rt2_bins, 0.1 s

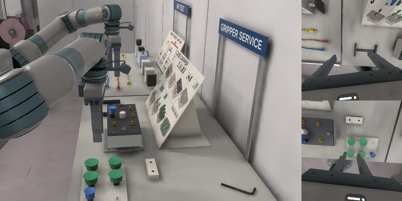R 460 -196 146, 0 1 -100, 1 -100 -1, 42. L 467 400 162, -1 0 -100, 30 -95 0, 127. Base. Camera 571 -1010 584, 5 92 -38, 100 -5 1

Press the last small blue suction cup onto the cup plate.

0 126 111 123 128 128 126 171 128 128 128 128 128 128 2 128 128 128
